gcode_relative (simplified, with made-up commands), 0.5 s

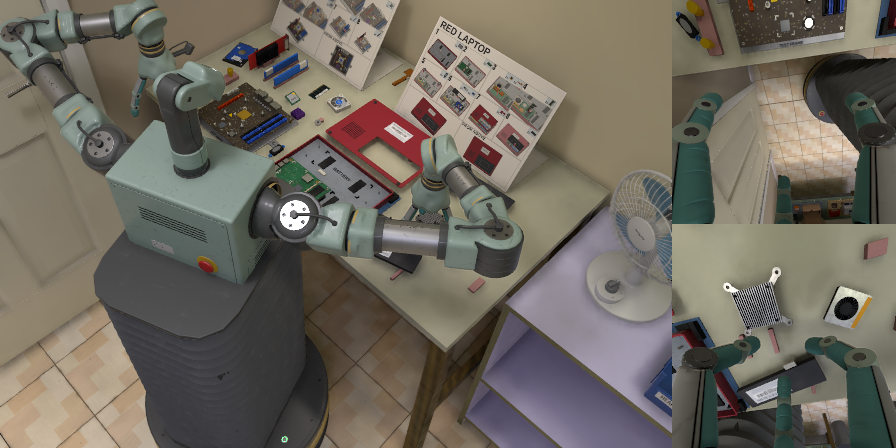R 338 -396 869, 0 2 -100, -91 -41 -1, 57, tips 0 -39 146, 31 18 146, -30 18 146. L 347 314 990, 0 0 -100, 0 -100 0, 142, tips 0 82 147, 71 -41 147, -71 -41 147. Base. Camera -662 -587 2136, 57 24 -79, 40 -91 1

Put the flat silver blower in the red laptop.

T1 G91 G1 X-11.5 Y-75.0 Z-3.8 A-1.1 B-0.5 C9.8 S60.6
T2 G91 G1 X0.0 Y-0.3 Z0.1
